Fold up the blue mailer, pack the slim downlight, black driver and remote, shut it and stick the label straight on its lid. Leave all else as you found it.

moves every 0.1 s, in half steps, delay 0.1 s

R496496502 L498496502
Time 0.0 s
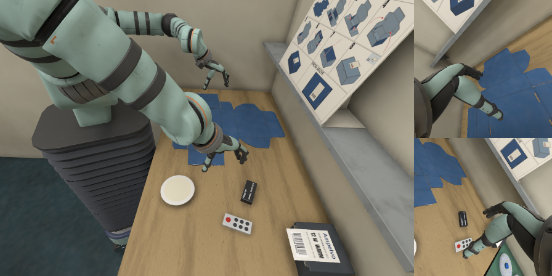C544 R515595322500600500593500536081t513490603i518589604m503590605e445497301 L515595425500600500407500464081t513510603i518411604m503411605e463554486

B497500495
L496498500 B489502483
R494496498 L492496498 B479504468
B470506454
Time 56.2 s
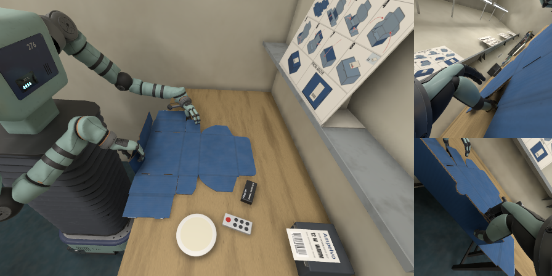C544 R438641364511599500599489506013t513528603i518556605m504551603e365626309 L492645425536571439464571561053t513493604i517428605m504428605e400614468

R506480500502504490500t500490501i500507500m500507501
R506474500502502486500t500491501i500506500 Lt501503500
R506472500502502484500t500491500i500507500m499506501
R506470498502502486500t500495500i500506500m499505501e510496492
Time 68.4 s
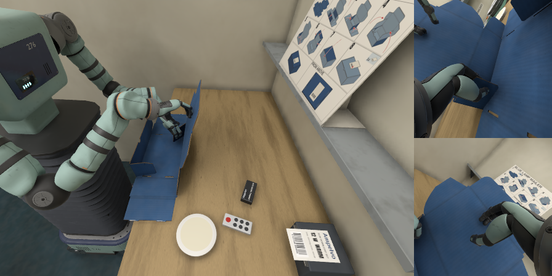C544 R482603377541588523577453542035t513516605i518563605m503563605e403612310 L471645401527596497429522567000t512461601i516453605m503452605e386622461

R454524446498478504500t500505499i500497500m500499500
R460532442496470506500t501509498i500495499m500497499
R462536438494466508500t501513497i500492498m501495499
R466538436496466506500t500507499i500496499
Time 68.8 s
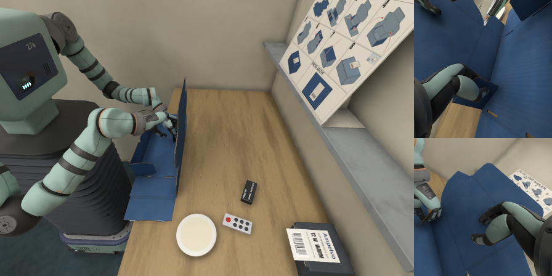C544 R472608366535590527571456555029t513520604i518560605m503563605e395610293 L471645401527596497429522567000t513461601i516453605m503452604e386623461

R478544434498470504500t499495502i500502501m500500501e462466430
R490552430500476504500t499496502i500502501m500501501e466472446 Lt504482491i500518491
R496554428500478502500t500495501i500502501m500499501e470476458
R502554426500480500500t500500501i500499500m500498500e476484472
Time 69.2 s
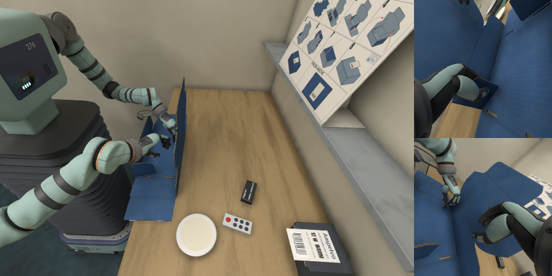C544 R467618351526591532558459571025t513522604i518558605m504560605e386602277 L471645401527596497429522567000t513462602i517453605m503452604e386623461

R510552428504482498500t500502500m500499500e482500492 L498506500500500502500i497515492m501507497
R516550430508486494500t501508498i500496499m500498499
R522546432512488492500t500503500i500496500m500495500
R524544434512490494500t500506499i500497500m500498500
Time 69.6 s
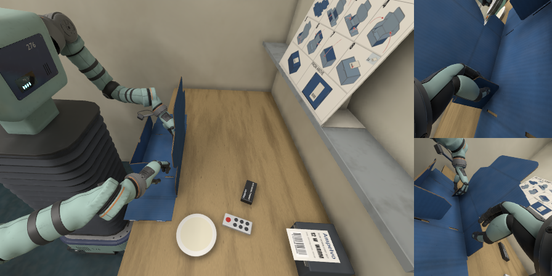C544 R469630335523589538547455576021t513524604i518557605m504558605e382602274 L471645401527596497429522567000t514462602i519453605m503453604e386623461

R528538448510490494500t499498501i500501501
R534530462508492494500t500503500i500496500m500495500
R542518482504494496500m500495500
R544508502502496498500t500503500i500495500m500495500
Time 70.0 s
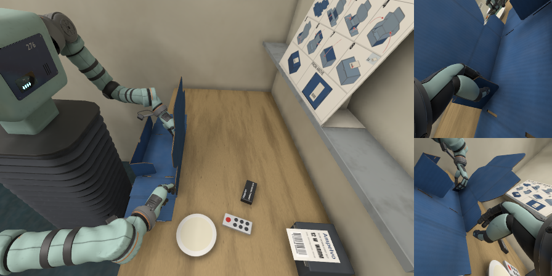C544 R476639322524584548538446575016t513527604i518555605m504555605e387605280 L471645401527596498429522567000t514462602i519453605m504453604e386623461

R536502518502496498500t500504499i500498499m500499499
R524500530t501513495i499492497m500496498 Li497517492
R510498540t500501500i500499500m500499500
R498496546t500505498i500496499m500497500
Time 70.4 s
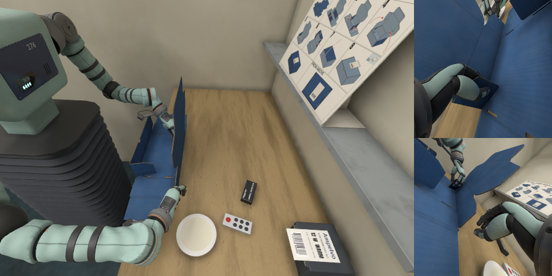C544 R484641325524583551535444575004t513533603i517548604m504550604e397604287 L471645401527596497429522567000t514462602i520453605m504453604e386623461

R482496538t501509497i500493498m500496499
R468498528500498498500t500495502i500502501m500500501
R456498520502496494500t500498501i500501500m500501500
R448498516502496494500t500493502i500503501m500502501
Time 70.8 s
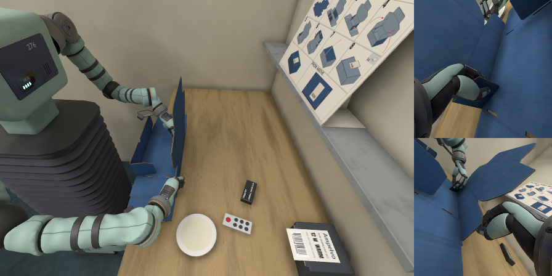C544 R481641334524583550535444575000t513537602i518546604m504547604e393607287 L471645402527596497429522567000t515462602i522453605m504453604e386623461

R448498522502496494500i500503501
R452498530502496492500
R462498538502494492500t500498501i501503502
R470498546504494494500
